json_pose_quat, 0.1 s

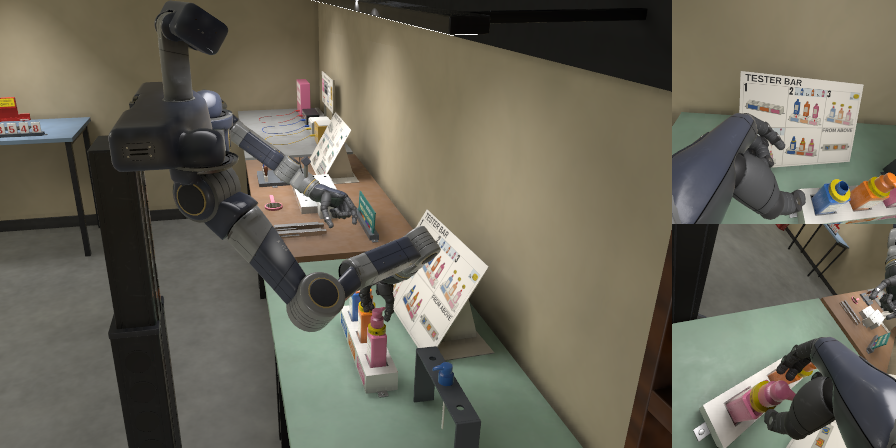R 456 -108 1044, 0 0 -100, -49 87 0, 46, tips 15 16 124, 24 77 126, 6 77 125, -10 41 66, -21 39 60. L 443 267 1128, 13 -73 -67, -99 -17 0, 37, tips 15 -11 124, 15 -83 125, 6 -43 74, -10 -41 66, -22 -39 59. Base. Camera 126 -1352 1797, 17 91 -38, 98 -18 -1
{"right": {"position": [0.456, -0.108, 1.044], "rotation": [0.001, -0.255, 0.967, 0.000], "gripper": 0.046, "thumb": [0.015, 0.016, 0.124], "index": [0.024, 0.077, 0.126], "middle": [0.006, 0.077, 0.125], "ring": [-0.010, 0.041, 0.066], "little": [-0.021, 0.039, 0.060]}, "left": {"position": [0.443, 0.267, 1.128], "rotation": [0.262, 0.699, -0.589, 0.311], "gripper": 0.037, "thumb": [0.015, -0.011, 0.124], "index": [0.015, -0.083, 0.125], "middle": [0.006, -0.043, 0.074], "ring": [-0.010, -0.041, 0.066], "little": [-0.022, -0.039, 0.059]}, "base": [0.000, 0.000, 0.000]}

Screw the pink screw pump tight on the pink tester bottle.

{"right": {"position": [0.456, -0.108, 1.025], "gripper": 0.026, "thumb": [0.015, 0.028, 0.124], "index": [0.024, 0.067, 0.126], "middle": [0.006, 0.068, 0.125], "ring": [-0.010, 0.041, 0.065]}, "left": {"thumb": [0.015, -0.010, 0.124], "index": [0.015, -0.084, 0.125], "middle": [0.006, -0.043, 0.073], "ring": [-0.010, -0.041, 0.065]}}
